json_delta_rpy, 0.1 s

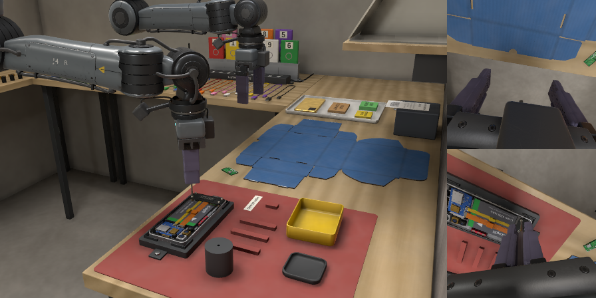R 364 -115 71, -1 0 -100, -59 81 0, 12. L 330 260 140, 0 0 -100, 0 -100 0, 94. Base. Camera 765 -754 426, -42 83 -37, 89 45 -2

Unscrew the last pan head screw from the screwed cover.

{"right": {"rotation": {"roll": -0.1, "pitch": 0.1, "yaw": 12.6}, "grip": 0.00}}
